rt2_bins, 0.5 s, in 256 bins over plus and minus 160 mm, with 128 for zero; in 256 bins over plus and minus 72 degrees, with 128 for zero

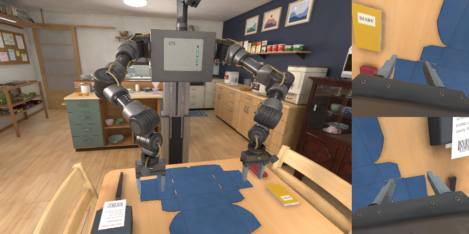R 554 -190 798, 4 1 -100, 6 -100 0, 79. L 531 255 798, 4 0 -100, 5 -100 0, 65. Base. Camera 1139 -186 1290, -94 14 -31, 14 99 2

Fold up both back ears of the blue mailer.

0 127 128 85 128 125 128 153 128 128 85 128 125 128 153 128 128 128
